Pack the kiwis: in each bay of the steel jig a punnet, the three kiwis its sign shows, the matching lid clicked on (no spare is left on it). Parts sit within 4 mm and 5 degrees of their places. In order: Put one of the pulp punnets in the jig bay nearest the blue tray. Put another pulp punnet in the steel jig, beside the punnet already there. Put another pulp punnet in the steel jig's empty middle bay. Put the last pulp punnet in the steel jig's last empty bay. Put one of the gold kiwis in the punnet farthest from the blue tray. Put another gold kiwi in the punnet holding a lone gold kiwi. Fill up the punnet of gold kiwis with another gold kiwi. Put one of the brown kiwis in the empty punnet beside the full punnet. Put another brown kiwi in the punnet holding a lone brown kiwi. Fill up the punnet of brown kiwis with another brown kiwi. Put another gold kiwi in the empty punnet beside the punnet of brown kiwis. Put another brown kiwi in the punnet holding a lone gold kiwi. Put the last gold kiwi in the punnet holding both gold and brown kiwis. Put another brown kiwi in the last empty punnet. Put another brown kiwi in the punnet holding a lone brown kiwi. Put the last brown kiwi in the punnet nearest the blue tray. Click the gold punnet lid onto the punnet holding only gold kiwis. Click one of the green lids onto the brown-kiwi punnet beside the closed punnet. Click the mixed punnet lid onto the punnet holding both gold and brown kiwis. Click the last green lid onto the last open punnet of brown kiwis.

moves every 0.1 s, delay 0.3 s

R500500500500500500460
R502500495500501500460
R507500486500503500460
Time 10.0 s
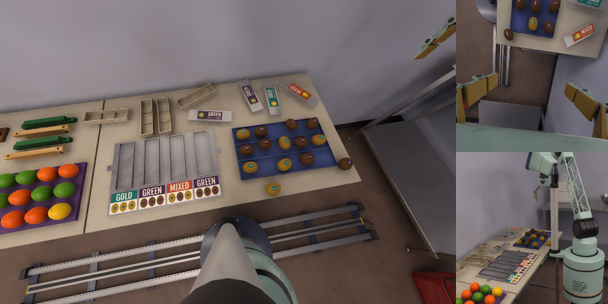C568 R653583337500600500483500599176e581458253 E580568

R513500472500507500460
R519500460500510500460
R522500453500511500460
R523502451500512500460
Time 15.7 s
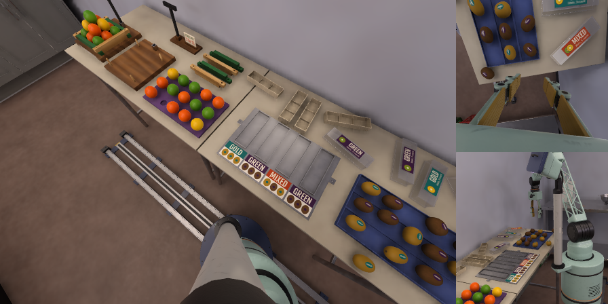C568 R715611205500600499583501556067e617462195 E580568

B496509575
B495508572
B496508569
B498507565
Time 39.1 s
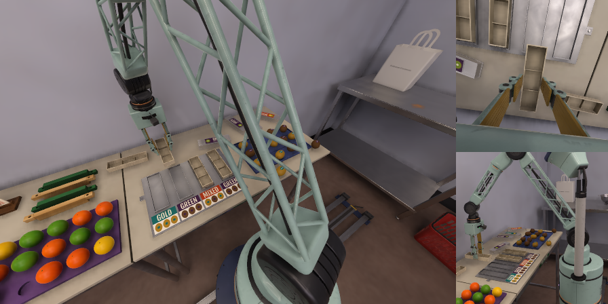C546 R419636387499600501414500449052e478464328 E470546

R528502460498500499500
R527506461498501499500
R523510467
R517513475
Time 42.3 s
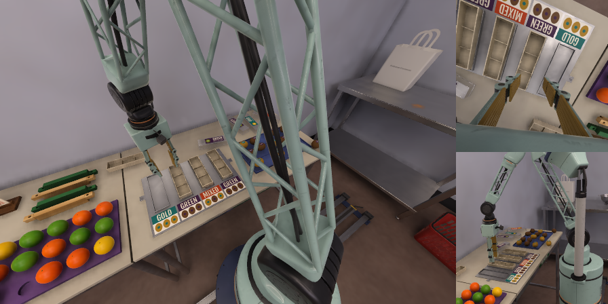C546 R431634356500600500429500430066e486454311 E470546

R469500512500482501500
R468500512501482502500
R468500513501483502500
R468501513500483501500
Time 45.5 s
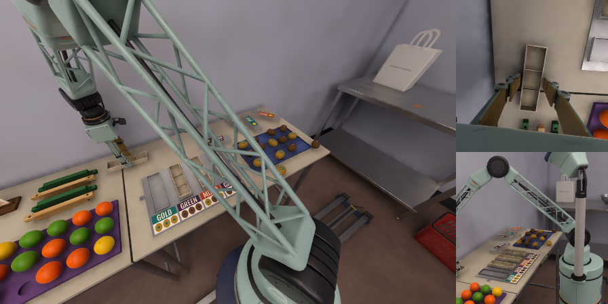C546 R369649381500600500542500409066e443488331 E470546

hold
hold
hold
hold
hold
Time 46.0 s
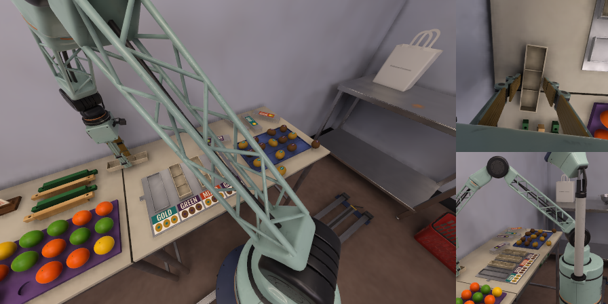C546 R369649381500600500542500409063e443488331 E470546

hold
R500500500500500500497
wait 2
R500490500
R501479499
R507471495500504500500
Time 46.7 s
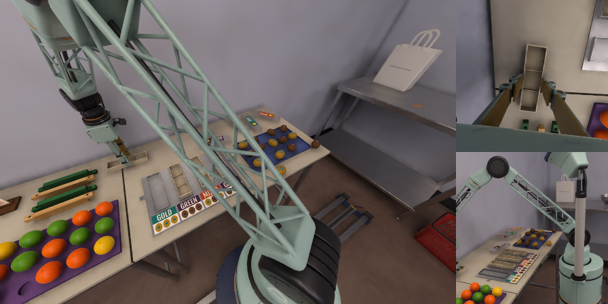C546 R369649381500600500542500409052e443488331 E470546

R512470490500510500500
R518478485500515500500
R520489483500517500500
R522497482499518499500
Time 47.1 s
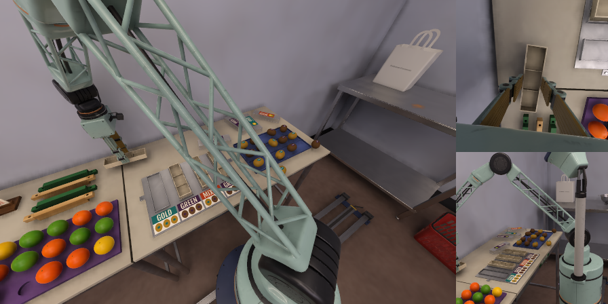C546 R371640380500600500538500408052e447484328 E470546

R523499481499518499500
R522499481499518499500
R522500481499518499500
R522500482499518499500
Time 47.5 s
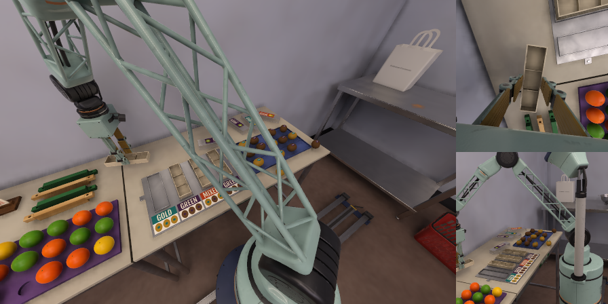C546 R380636372499600501512501401052e455475323 E470546

R523500482499518499500
R522499482499518499500
R522499481499518499500
R522500482499518499500
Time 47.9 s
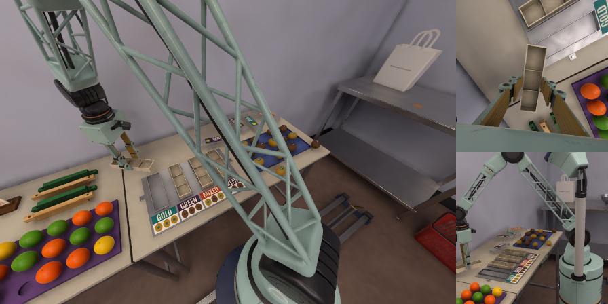C546 R388636365499600501488501401052e460469318 E470546

R523500482499518499500
R522500482499518499500
R522500481499518499500
R522501482499518499500
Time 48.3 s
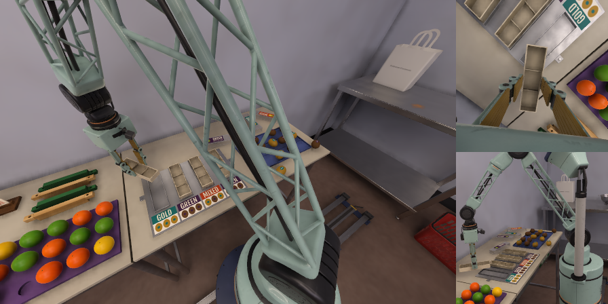C546 R399636356499600501457500410052e466464313 E470546

R522501482499517499500
R522503482499517499500
R522505482499518499500
R520507483499516499500
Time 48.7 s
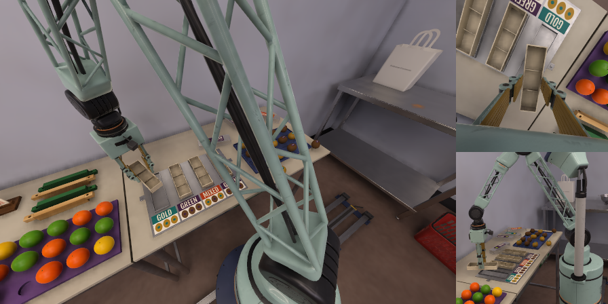C546 R408636348499600501436500423052e472460308 E470546

R517510486499514499500
R511512491499509499500
R505511496499504499500
R502508498
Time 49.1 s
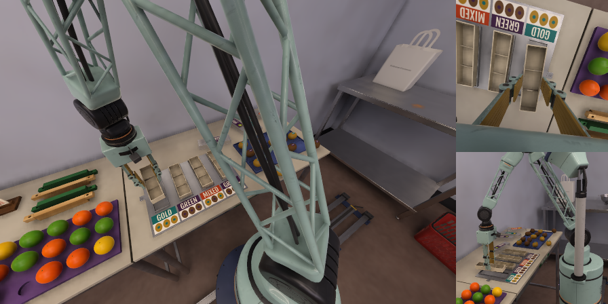C546 R418638340499600501417500445052e476457305 E470546

R501504499
R500501500500500500500
hold
hold
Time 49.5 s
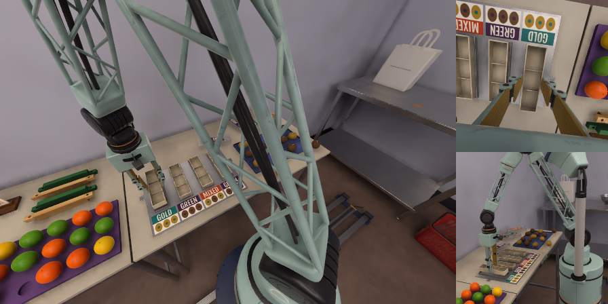C546 R421642338500600500413500451052e475458305 E470546

R500504500
R501509500
R500511500
R500510500
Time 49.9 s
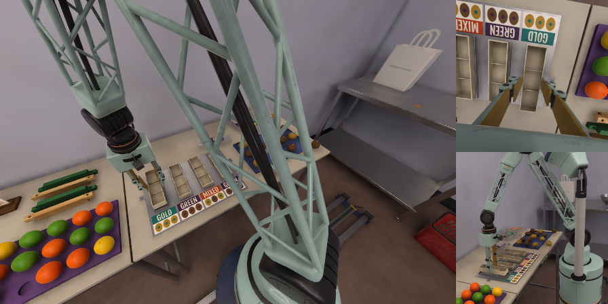C546 R421643338500600500413500451052e474458305 E470546

R500507500500501500500
R500505500500501500514
hold
hold
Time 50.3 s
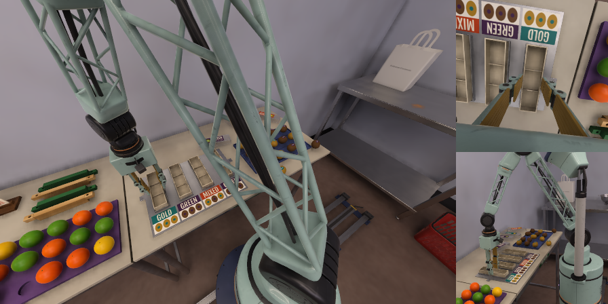C546 R421647338500600500413500451052e471460307 E470546

hold
hold
hold
hold
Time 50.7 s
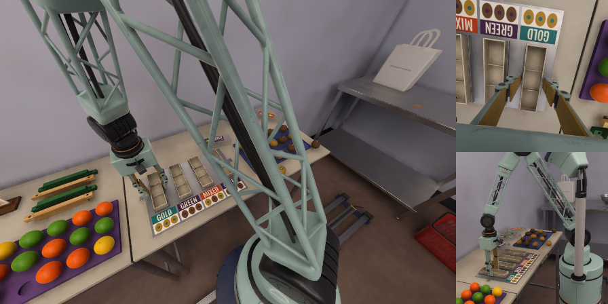C546 R421648338500600500413500451066e470460308 E470546

hold
R500491500500500500492
R502480501
R510468506500504500500
R518464513500508500500
R529469520499512500500
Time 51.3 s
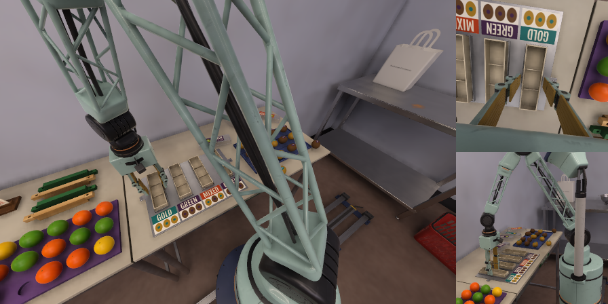C546 R421647338500600500413500451066e472460307 E470546

R536478526499516499500
R540487530500518499500
R542492529501518499500
R542497529501518498500
